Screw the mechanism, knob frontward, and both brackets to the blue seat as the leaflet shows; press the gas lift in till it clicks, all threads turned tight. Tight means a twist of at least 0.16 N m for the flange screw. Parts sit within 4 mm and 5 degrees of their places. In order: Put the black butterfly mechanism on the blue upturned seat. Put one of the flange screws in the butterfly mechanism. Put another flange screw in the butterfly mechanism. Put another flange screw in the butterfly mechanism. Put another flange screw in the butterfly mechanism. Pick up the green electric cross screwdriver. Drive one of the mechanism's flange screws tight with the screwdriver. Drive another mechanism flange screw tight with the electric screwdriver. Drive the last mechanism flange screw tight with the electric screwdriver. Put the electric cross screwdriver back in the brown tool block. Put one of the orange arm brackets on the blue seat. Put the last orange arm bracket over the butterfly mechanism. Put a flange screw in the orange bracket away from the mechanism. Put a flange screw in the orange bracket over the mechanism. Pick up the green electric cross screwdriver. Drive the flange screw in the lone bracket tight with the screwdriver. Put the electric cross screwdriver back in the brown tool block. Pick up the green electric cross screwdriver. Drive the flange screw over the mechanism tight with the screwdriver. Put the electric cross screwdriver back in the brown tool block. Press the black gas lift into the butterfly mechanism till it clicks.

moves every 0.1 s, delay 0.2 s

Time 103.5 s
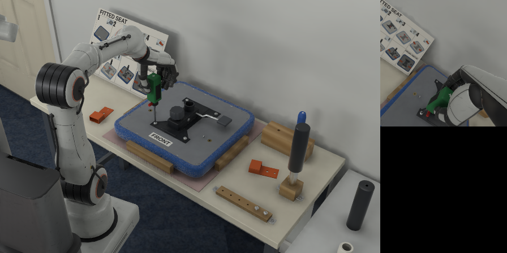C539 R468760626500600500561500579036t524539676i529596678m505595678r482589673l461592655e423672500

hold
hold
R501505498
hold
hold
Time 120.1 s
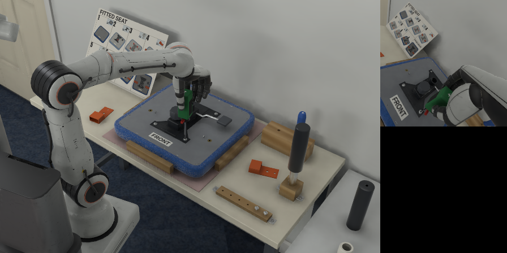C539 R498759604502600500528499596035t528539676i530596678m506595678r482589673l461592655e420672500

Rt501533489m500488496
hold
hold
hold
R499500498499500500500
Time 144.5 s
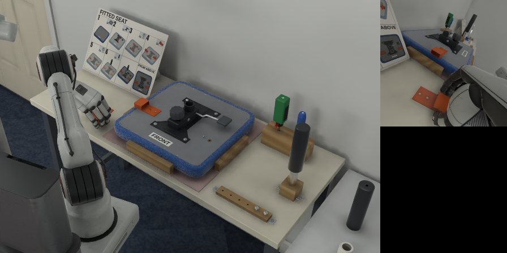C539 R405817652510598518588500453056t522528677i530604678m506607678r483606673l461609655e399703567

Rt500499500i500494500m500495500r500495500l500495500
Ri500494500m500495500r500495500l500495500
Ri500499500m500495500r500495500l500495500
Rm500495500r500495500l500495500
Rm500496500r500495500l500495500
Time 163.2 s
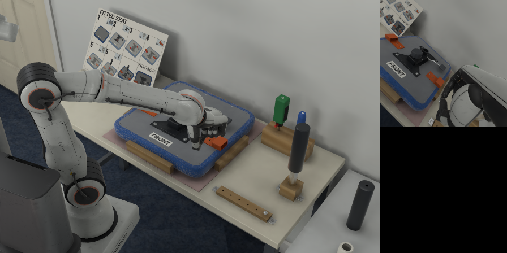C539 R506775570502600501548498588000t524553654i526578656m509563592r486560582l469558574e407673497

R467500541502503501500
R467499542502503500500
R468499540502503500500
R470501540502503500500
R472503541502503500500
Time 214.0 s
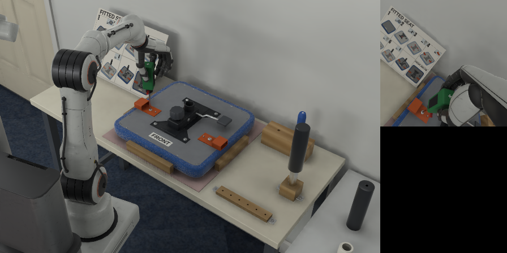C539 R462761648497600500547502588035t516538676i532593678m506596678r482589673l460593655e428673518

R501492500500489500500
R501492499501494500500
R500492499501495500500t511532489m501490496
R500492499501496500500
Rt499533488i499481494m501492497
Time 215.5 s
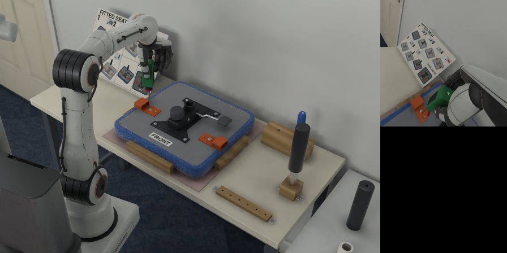C539 R463756645497600500522501597034t523540676i531596678m505595678r482589673l460593655e427672514

R521497450500509500500
R525497452499508500500
R530497455499508499500
R535498461499508499500
R540498465499508500500
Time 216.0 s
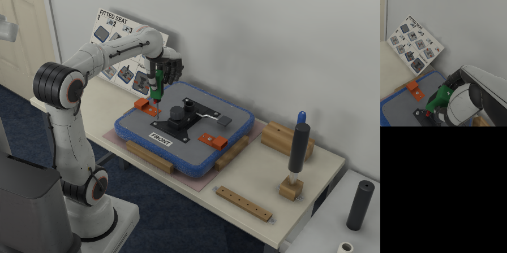C539 R477755618497600503538499592034t524540676i531596678m505595678r482589673l460593655e419672496

R545498471499509500500
R549498477499509499500
R551498483499508499500
R552498487499508499500t505530490i497479494
R550497490500508499500
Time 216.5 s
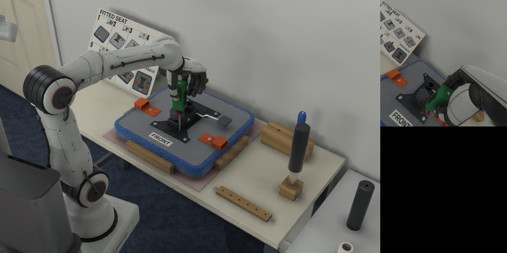C539 R502755604497600504552498585034t524540676i531596678m505595678r482589673l460593655e418672499

R543498492500507499500
R529504494500505498500
R515509497
R505506499
hold
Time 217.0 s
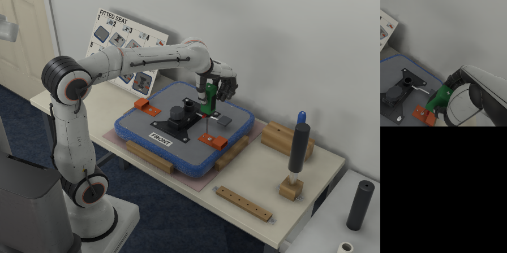C539 R521757601498600504561498579034t526540676i530597678m504594678r482589673l460593655e426672506

hold
R499499499
R500498499
R502490500
R508482501
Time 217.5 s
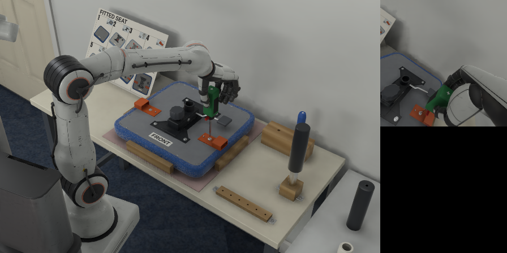C539 R521757601499600504561497579034t526540676i530597678m504594678r482589673l460593655e426672506

R523482504
R538489507t501530490
R547495509
R550497509
R552498509
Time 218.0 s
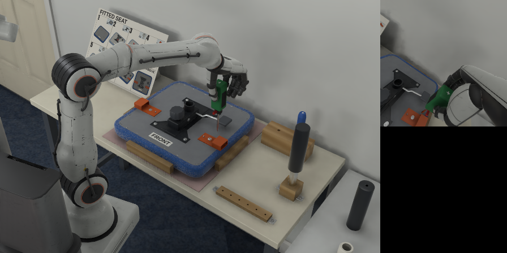C539 R533751604499600504561498580034t526540676i530597678m504594678r482589673l460593655e437673513

R552499509
R552499509
R551499509501500499500
R551500509
R550502510
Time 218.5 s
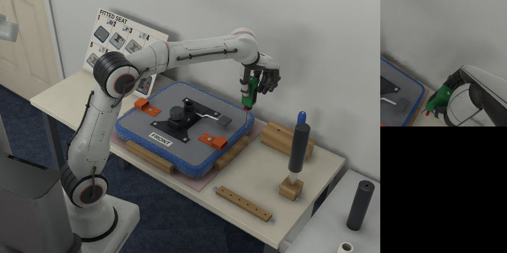C539 R561752610498600503560499580034t526540676i530597678m504594678r482589673l460593655e461682526

R547503509
R540504507
R526507504
R513510502
R503505501
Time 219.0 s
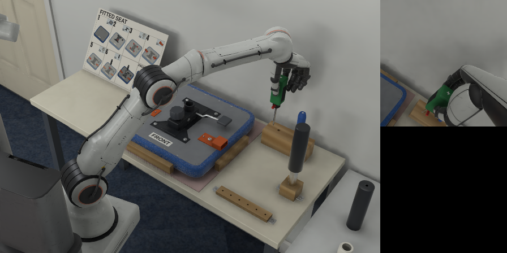C539 R586755615498600503560499580034t526540676i530597678m504594678r482589673l460593655e481700535

R500499500
hold
hold
hold
hold
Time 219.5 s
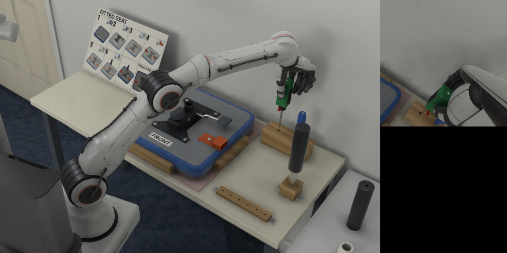C539 R589757615499600504560498580034t526540676i530597678m504594678r482589673l460593655e482700535

R497498500
hold
R497497500
hold
hold
hold
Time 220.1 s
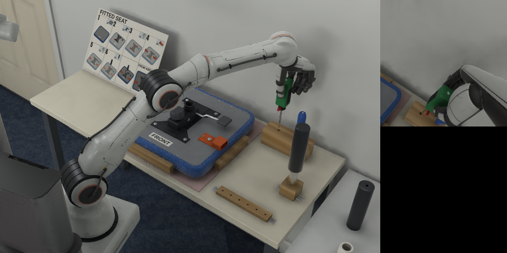C539 R588757616499600504560498580034t526540676i530597678m504594678r482589673l460593655e481700535

R499504500
R499509500
R499512500
R499511499t501530491m502489496
R499514499
R499518499
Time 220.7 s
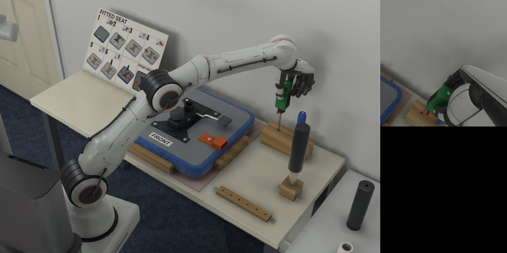C539 R588763616499600504560498580034t526540676i530597678m505594678r482589673l460593655e481700535

R498522500
R498523499
R499518499
R499512499
R498504500
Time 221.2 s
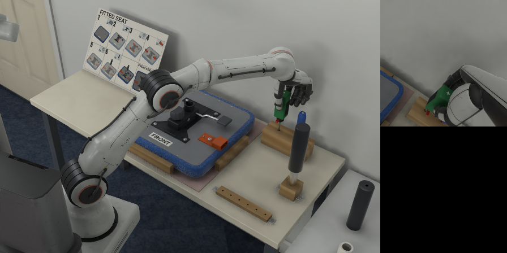C539 R588775616499600504560498580034t526540676i530596678m505594678r482589673l460593655e482700535

hold
hold
R499497499
hold
hold
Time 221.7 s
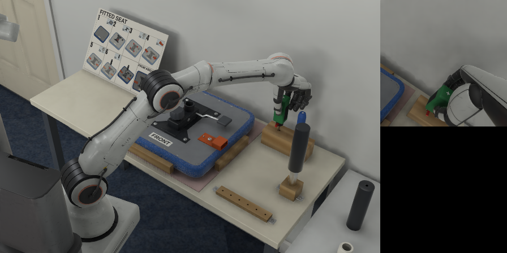C539 R588777616499600504560498580034t526540676i530596678m505594678r482589673l460593655e482700535

R499499499t500515496i500489498m501494498
Rt499500500i500499500m500499500
Rt500499500i500501500m500501500r500501500l500501500
Rt500499500i499502500m500502500r500502500l500502500
Rt500499500i499502500m500502500r500503500l500503500
Rt500498500i500502500m500503500r500503500l500504500
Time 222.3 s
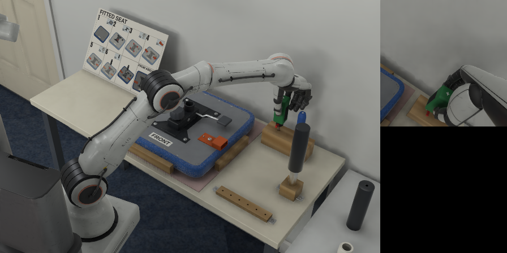C539 R588777616499600504560497580039t525537677i530599679m505596678r482591673l460594655e482700535

Rt499492500i500507500m500508500r500512500l500512500
Rt497490500i500508500m501509500r500513500l500514500
Ri500505500r500511500
Rt498497500
Rt499499500
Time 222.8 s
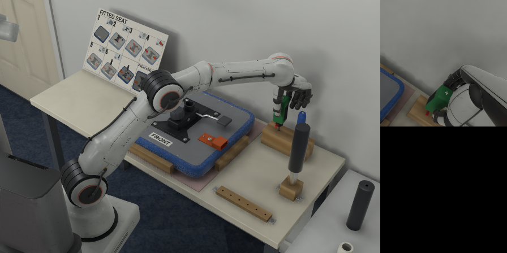C539 R588777616499600504560497580058t523527677i530607679m506606678r482606673l460609655e482700535

Rt499500500l501500500
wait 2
R497498501500499499500
R496499503499499499500
R495499504498498499500
R495500503498498499500
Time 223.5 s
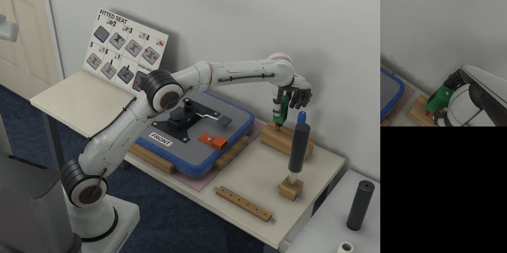C539 R587777616500600504560497580059t522527677i530607679m506606678r482607673l461610655e481700535

R495499503498498499500
R496498503498498500500
R497499502
hold
hold
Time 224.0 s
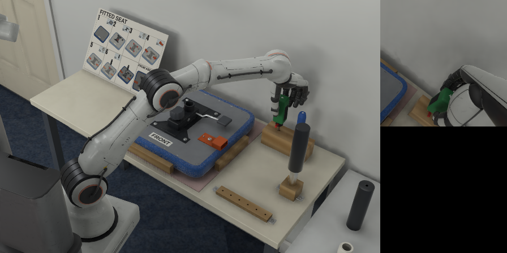C539 R586777618500600500557500582059t522527677i530607679m506606678r482607673l461610655e481701537

hold
Rt500506500i500492500m500494500r500495500l500496500
hold
Rt500505500i500492500m500494500r500494500l500496500
Rt499504500i500492500m500494500r500494500l500496500
Rt499504500i500492500m500494500r500494500l500496500
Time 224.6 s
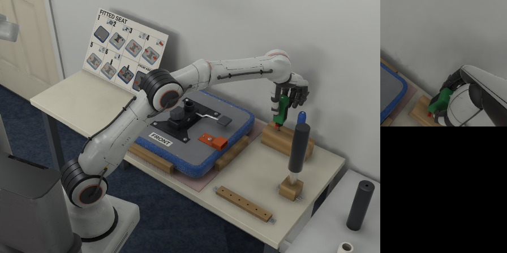C539 R586777618500600500557500582046t522532677i530599679m506600678r482601673l461605655e481701537

Rt500505500i500497499m500494500r500494500l500496500
Rt500500499m500494500r500494500l500496500
Rt501508498i500492498m500498499r500491500l500492500
Rt502521495i500485497m500495497l500489500
Rt503533490i499479494m500492496
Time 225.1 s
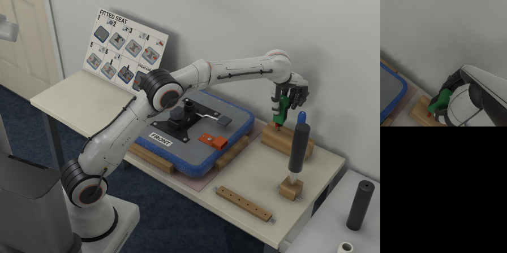C539 R586777618500600500557500582039t521534676i530594678m506594679r482590673l461598655e481701537

R499495499t503536489i499478493m501491496
R499488499m501490496
R499479499
R498472499
R498467499
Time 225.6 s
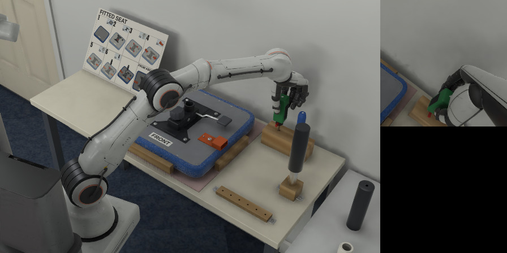C539 R586773618500600500557500582036t521536676i531593679m506594678r482586673l461589655e481700536

R499466500
R499471500
R498478500
R498486500
hold
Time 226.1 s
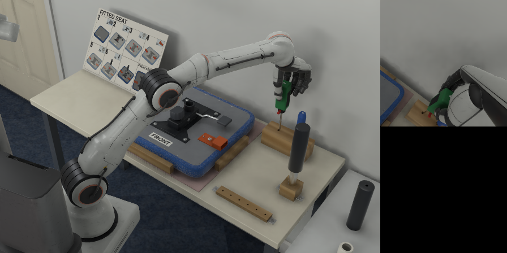C539 R586759618500600500557500582036t521537676i531593679m506594678r482586673l461589655e481700536

hold
R499498499
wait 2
R494491498
R487485497
R473483495
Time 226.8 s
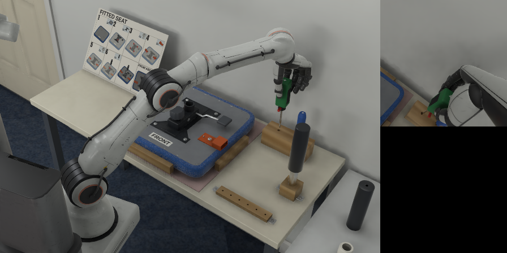C539 R586757618500600500557500582036t521537676i531593679m506594678r482586673l461589655e480700536

R460489492500501500500
R452492490500501501500
R449493490500501501500t505534489
R449494490500501501500
R448496490499501502500
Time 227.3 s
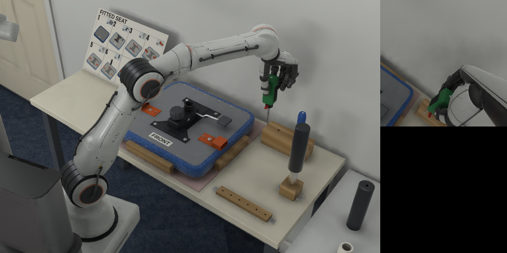C539 R565752613500600501558499581036t521537676i531593679m506594678r482586673l461589655e461683527

R448498490499501502500
R449500490499501502500
R448501490
R449502490500500502500
R454504491500501502500
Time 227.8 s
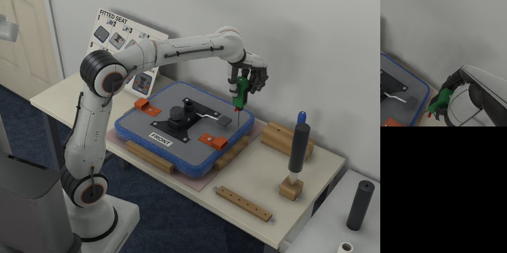C539 R537752607499600501560500580036t522537676i531593679m506594678r482586673l461589655e439674515

R460505491
R474508494499500502500
R488510497
R496508500
hold
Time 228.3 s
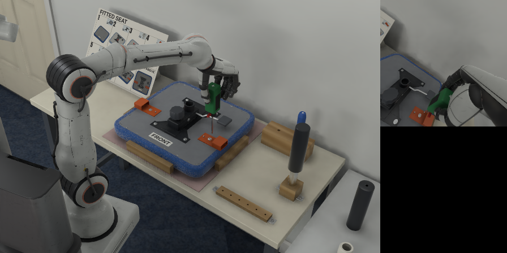C539 R520755603498600501561500579036t522537676i531593679m506594678r482586673l461589655e427672507

hold
hold
hold
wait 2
R501499499
hold
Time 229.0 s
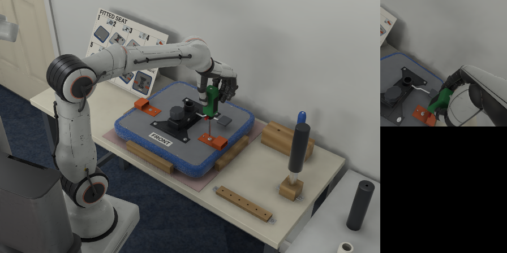C539 R520757603497600501561501579036t522537676i531593679m506594678r482586673l461589655e428672507

hold
hold
R500502499
R500505500
R499506500
R499504499
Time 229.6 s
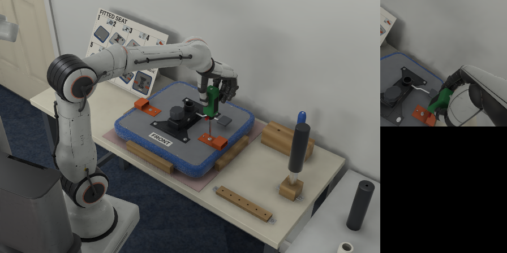C539 R520758603497600501561501579036t522537676i531593679m506594678r482586673l461589655e428672508

R499504499
R500504499
hold
hold
hold
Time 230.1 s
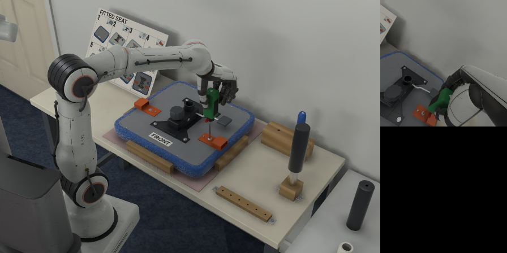C539 R520760603497600501561501579036t522537676i531593679m506594678r482586673l461589655e429672508

R499505500
hold
hold
hold
hold
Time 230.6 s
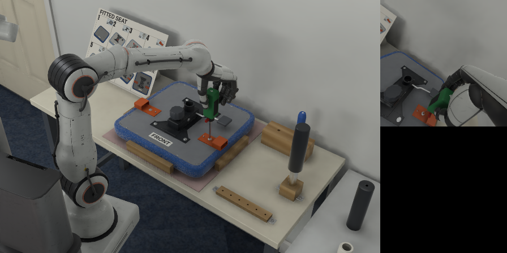C539 R520760604497600501561501579036t522537676i531593679m506594678r482586673l461589655e429672508

hold
R500505499
hold
hold
hold
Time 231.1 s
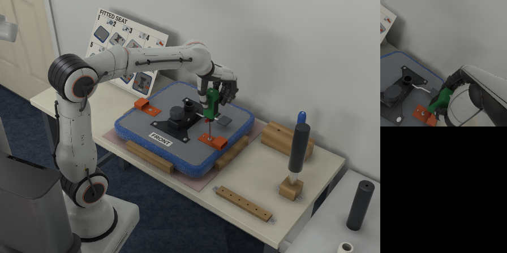C539 R520760604497600501561501579036t522537676i531593679m506594678r482586673l461589655e429672508

hold
R499505499
hold
hold
hold
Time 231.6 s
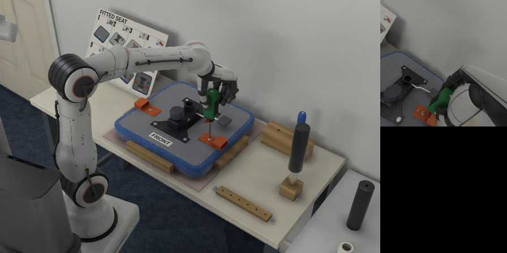C539 R520760603497600501561501579036t522537676i531593679m506594678r482586673l461589655e429672508

hold
hold
hold
hold
hold
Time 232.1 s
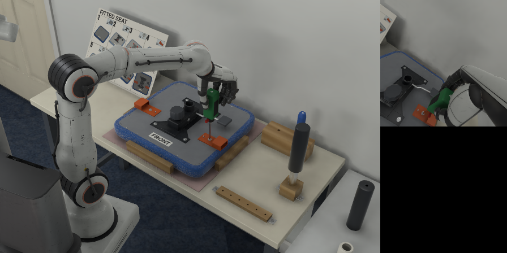C539 R520760603497600501561501579036t522537676i531593679m506594678r482586673l461589655e429672508

hold
hold
Rt504533490i498477493m500489496
hold
hold
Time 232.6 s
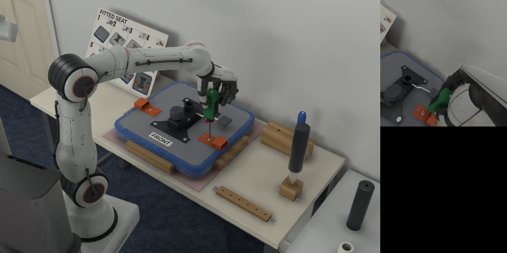C539 R520761603497600501561501579036t522537676i530593679m506594678r482586673l461589655e429672508

R499505499
hold
hold
hold
hold
